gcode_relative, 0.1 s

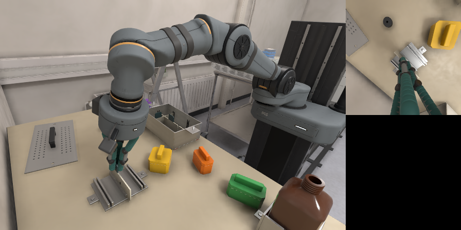R 729 -138 62, 5 -24 -97, -100 1 -6, 8. Base. Camera 877 233 409, -60 -66 -45, -76 64 7

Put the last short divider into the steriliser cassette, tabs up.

G91 G1 X0.0 Y0.0 Z0.0 A0.0 B0.0 C0.0 S0.0
